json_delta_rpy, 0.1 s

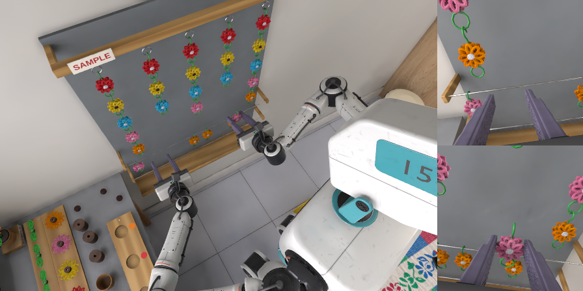R 556 -128 254, 90 -23 -38, -25 -97 0, 45. L 637 192 190, 90 -22 -38, -24 -97 0, 52. Base. Camera 144 354 1190, 34 -33 -88, -69 -73 0

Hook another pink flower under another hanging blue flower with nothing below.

{"right": {"position": {"x": 3.5, "y": 1.6, "z": 22.8}, "grip": 0.34}, "left": {"position": {"x": 6.1, "y": 17.4, "z": -11.9}}}
